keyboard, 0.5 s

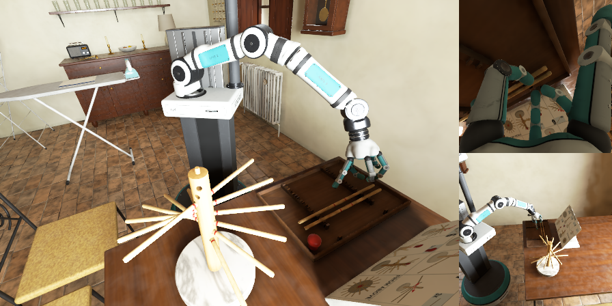R 449 536 597, 20 89 -41, 39 -46 -80, 20, tips 0 -18 133, 110 -36 132, 10 15 132, -10 15 133, -111 -36 131. Base. Camera 589, -4 55 84, 100 7 0

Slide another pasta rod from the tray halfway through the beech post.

> d5 f23 s12 x1
